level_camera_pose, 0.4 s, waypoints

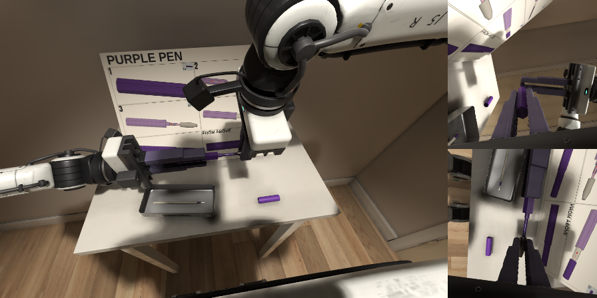R 46 295 240, -3 97 24, -13 -24 96, 11. L -51 302 228, 99 0 14, 0 -100 0, 15. Base. Head -8 50. Camera 433, 0 77 64, 100 0 0
R512574310497597524487476596011 L487575307599500514500400500015 B500500500 E500500

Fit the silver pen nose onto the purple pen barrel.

R504574309497597524487476596007 L487575307599500514500400500008
